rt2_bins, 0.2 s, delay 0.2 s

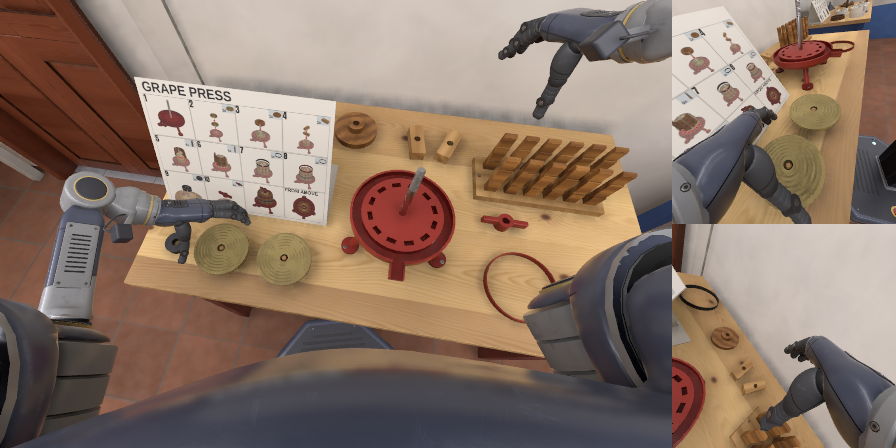R 471 -342 353, 17 4 -98, 96 21 18, 96, tips 15 -12 123, 21 106 124, 4 106 125, -13 107 122, -28 104 102. L 351 235 76, -35 -24 -90, -51 86 -3, 96, tips 15 31 111, 21 -125 111, 4 -126 112, -12 -126 108, -30 -122 87. Base. Head -5 65. Camera 93 -6 682, 42 -4 -91, -9 -100 0

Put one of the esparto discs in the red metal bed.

0 128 128 128 128 128 128 0 128 128 128 128 128 128 128 128 128 128 128 128 128 128 128 128 128 112 128 128 128 0 128 128 128 128 128 128 128 128 128 128 128 128 128 128 128 128 128 128 128 128
